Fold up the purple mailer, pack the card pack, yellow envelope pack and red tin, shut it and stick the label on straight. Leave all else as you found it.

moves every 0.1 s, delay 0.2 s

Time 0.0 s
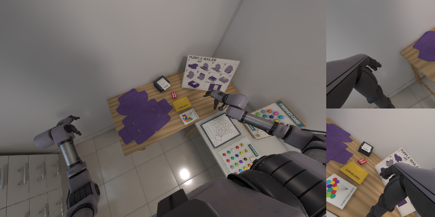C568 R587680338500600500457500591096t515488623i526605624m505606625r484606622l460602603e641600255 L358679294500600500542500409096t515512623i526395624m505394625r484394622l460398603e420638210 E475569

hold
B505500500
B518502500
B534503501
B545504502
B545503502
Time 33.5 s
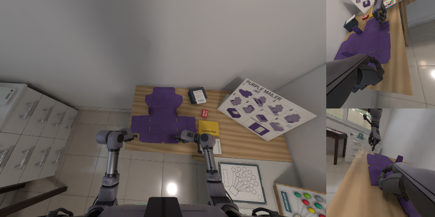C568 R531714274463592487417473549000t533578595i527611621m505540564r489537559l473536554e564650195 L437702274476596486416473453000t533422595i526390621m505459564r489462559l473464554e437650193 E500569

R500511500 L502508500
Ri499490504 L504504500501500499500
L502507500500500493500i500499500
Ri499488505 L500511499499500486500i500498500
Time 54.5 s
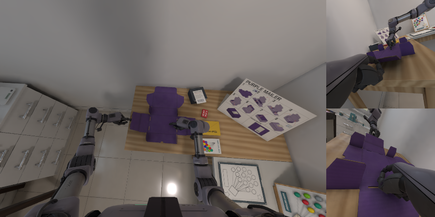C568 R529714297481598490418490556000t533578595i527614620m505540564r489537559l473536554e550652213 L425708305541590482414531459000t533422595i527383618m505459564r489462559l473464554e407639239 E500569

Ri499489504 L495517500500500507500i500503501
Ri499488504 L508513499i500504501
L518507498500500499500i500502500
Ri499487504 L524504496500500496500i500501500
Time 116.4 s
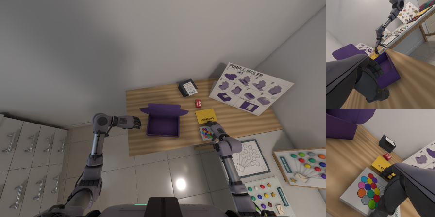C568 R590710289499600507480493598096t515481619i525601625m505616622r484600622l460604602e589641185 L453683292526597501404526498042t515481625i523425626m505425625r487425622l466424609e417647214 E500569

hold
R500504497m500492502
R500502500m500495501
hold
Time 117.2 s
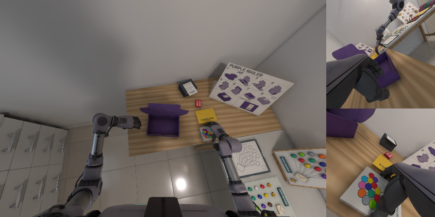C568 R590711289499600505480495598096t515480619i525601625m505603625r484601621l460604602e588641186 L453683292526597501404526498042t515481625i523425626m505425625r487425622l466424609e417647215 E500569

R500498498m500493501
R500494498
R500488499t500503501i500498500m500499500r500499500l500499501
R500480501t500510503i500495501m500499500r500498500
R500472501t500515504i499492501m500497500r500497501l500498501
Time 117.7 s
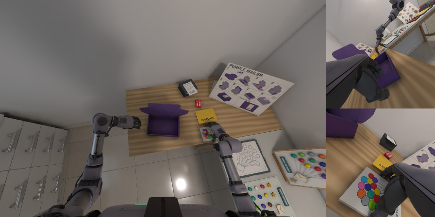C568 R590710288499600504480496598096t515480619i525601625m505598625r484601621l460604602e589641185 L453683292526597500404526498042t515481625i523425626m505425625r487425622l466424609e417647215 E500569

R500468500t500515504i499491502m500494500r500497501l500498501
R500478500t499512503i499490502m500492500r500496501
R500492500t499511502r500497500l500498501
Rl500498501
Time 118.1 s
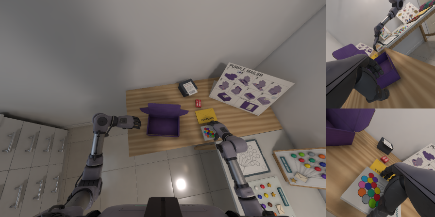C568 R590699288499600504481496598096t515486621i525600625m505600625r484600622l461600604e595637183 L453683292526596500404526498042t515481625i523425626m505425625r487425622l466424609e417647215 E500569

R500500500
R500498499t499510502i499489502r500496501l500499501
R500491490500506500500
R499483478500514500500
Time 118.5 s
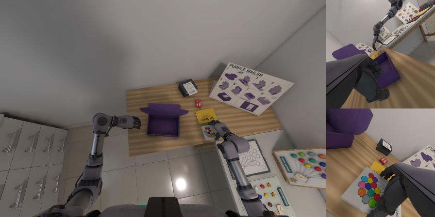C568 R590697288499600504480496598096t515486621i525600625m505600625r484600621l461597606e596637183 L453683292526597500404526498042t515481625i523425626m505425625r487425622l466424609e417647215 E500569

R498479471500517500500t499510502l500501499
R498479472500517500500
R499486484500511500500l498506497
R500495495t498509502l498507496
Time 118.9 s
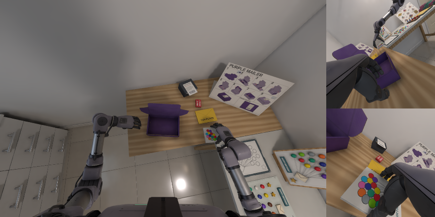C569 R590689279500600504500496600096t515486622i525599626m505600625r484600622l462596606e596631171 L453683292526596500404526498042t515481625i523425626m505425625r487425622l466424609e417647215 E500569

hold
hold
hold
hold
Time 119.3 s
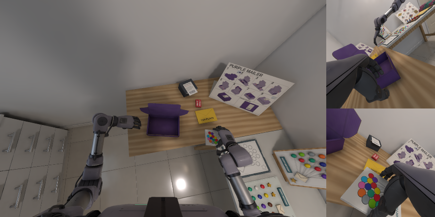C568 R590687276500600504507496600096t515485622i525599626m505599625r484600622l460603602e595630169 L453683292526597500404526498042t515481625i523425626m505425625r487425622l466424609e417647215 E500569

B500502500
B502510499
B505521497
Rt500509502m500493501 B508533496
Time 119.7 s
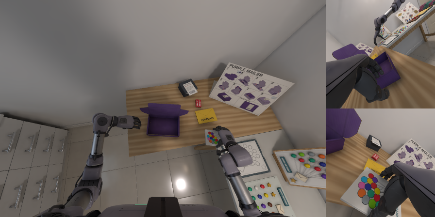C568 R590687276500600504506496600096t514485622i525599626m505599625r484600622l460604602e596630169 L453683292526596500404526498042t515481625i523425626m505425625r487425622l466424609e417647215 E500569

B510544495
B512553494
B513559494
B514562493
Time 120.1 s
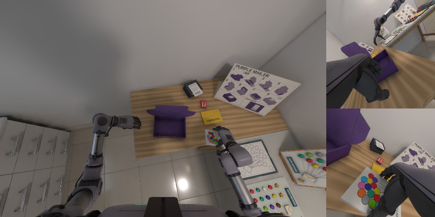C569 R590687276500600504506496600096t515485622i525599626m505599626r485600622l460604602e595630169 L453683292526597500404526498042t515481625i523425626m505425625r487425622l466424609e417647215 E500569

B515563493
B515563493
B513559493
B511552494
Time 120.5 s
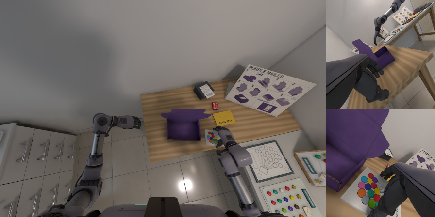C568 R590687276500600504506496600096t515485622i525599626m505599626r485599622l460604602e599630169 L453683292526597500404526498042t515481625i523425626m505425625r487425622l466424609e420647214 E500569

B510545495
B508536496
B506524497
B503512499
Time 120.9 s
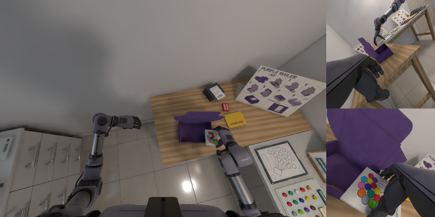C568 R589687276500600504506496600096t515485622i525599626m505599626r485599622l460604602e598630169 L452683292526597500403526498042t515481625i523425626m505425625r487425622l466424609e419647214 E500569

R503499499
hold
hold
hold
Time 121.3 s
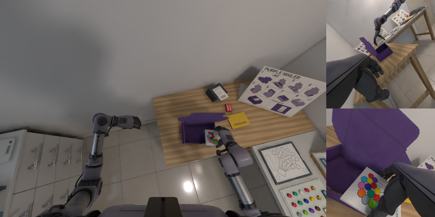C568 R590687276500600504506496600096t515485622i525599626m505599626r485599622l460604602e595630169 L453683292526596500404526498042t515481625i523425626m505425625r487425622l466424609e416647215 E500569

hold
hold
R483500505500499500500
R466500510500498500500
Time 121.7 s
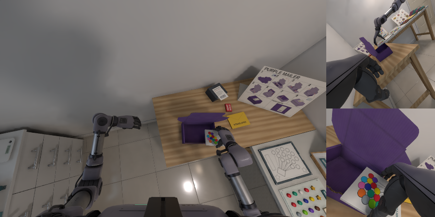C568 R590687276500600504506496600096t515485622i525599626m505599626r485599622l460604602e595630169 L453683292526597500404526498042t515481625i523425626m505425625r487425622l466424609e417647215 E500569

R455501514500497500500
R458502514
R464506516500498500500
R467513517500498500500
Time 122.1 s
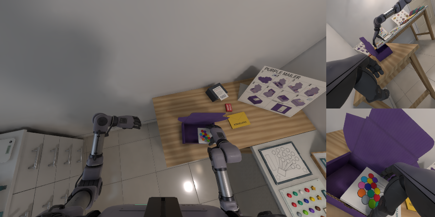C568 R576687281500600505503495600096t515485622i525599626m505599626r485599622l460604602e573641173 L452683292526597501403526498042t515481625i523425626m505425625r487425622l466424609e417647215 E500569

R480523511
R493530504
R501532500500499500500
R501530500
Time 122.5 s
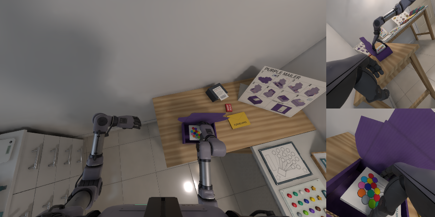C568 R564696286500600504501496600096t515485622i525599626m505599626r485599622l460604602e549646181 L452683292526597501403526498042t515481625i523425626m505425625r487425622l466424609e417647215 E500569

R500524500
R500519500
R501512500
R501508500
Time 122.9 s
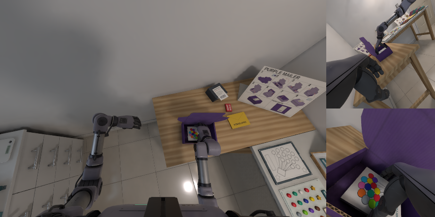C568 R564707286500600504500496600096t515485622i525599626m505599626r485599622l460604602e551647182 L453683292526597501404526498042t515481625i523425626m505425625r487425622l466424609e417647215 E500569

R500504500
hold
hold
R500502498t500504501i500495501m500497500r500498500
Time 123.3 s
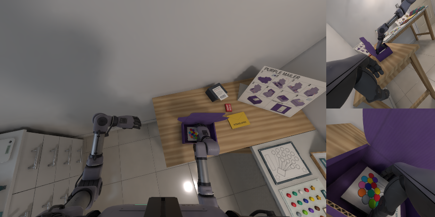C568 R564709286500600504501496600096t515485622i525599626m505599626r485599622l460604602e551647182 L453683292526597500404526498042t515481625i523425626m505425625r487425622l466424609e417647215 E500569

R500501496t500499500i500499500m500499500r500499500
R500499496i500501500m500501500r500501500l500501500
R500495497t500500499l500501499
R500489499i500501500m500501500r500502500l500501499
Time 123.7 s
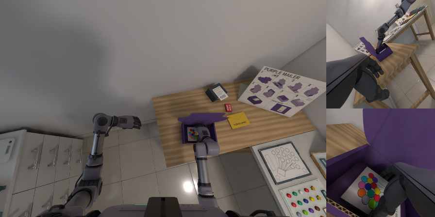C568 R564709286500600504501496600096t515482621i525599625m505600626r484600622l460604602e551647182 L453683292526597501404526498042t515481625i523425626m505425625r487425622l466424609e417647215 E500569

R500483500t500500499i500501500m500501500l500502499
R500478500t500498499i500503499m500504500r500504500l499502499
R500472500t500499500i501506498m500507499r499506499
R499465498t500501501l500499500
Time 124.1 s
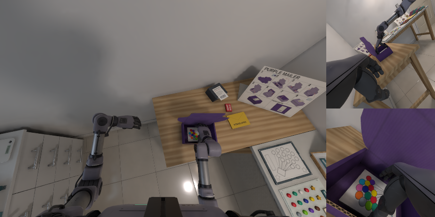C568 R565704285500600504501496600096t515483620i526602625m505601626r484602622l459606600e551646181 L453683292526596500404526498042t515481625i523425626m505425625r487425622l466424609e417647215 E500569

R499464495t500502501r500503499l500499501
R500476496t500502501l500498501
R501492498t500502501l501498502
Rt500502501
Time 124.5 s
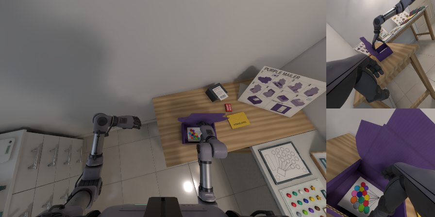C568 R564690284500600505501495600096t515484621i526607623m505607625r484607621l459606601e549646179 L453683292526597500404526498042t515481625i523425626m505425625r487425622l466424609e417647215 E500569

hold
R503500500t500499500i500502499m500503499r500503499l500501499
R522498497t500495497i501506497m500506497r499506497l499505497
R543496493t500492495i501509494m500509494r499509495l498508494
